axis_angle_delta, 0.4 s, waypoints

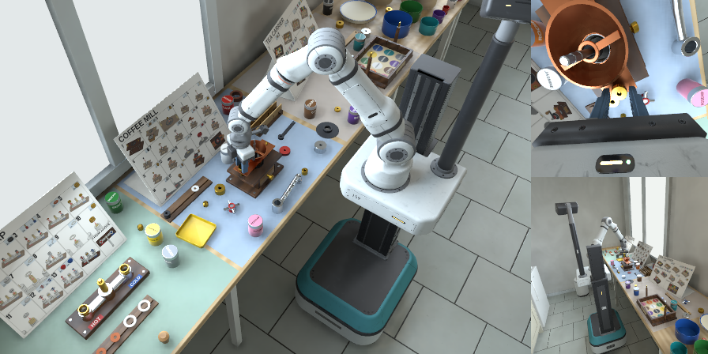R 300 -429 125, 0 -1 -100, 38 92 0, 31. Base. Camera 1116 265 1410, -50 -36 -78, -59 81 0

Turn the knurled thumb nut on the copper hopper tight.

position: 0.0 0.0 0.5; rotation: 0.00 0.01 1.00 49.9
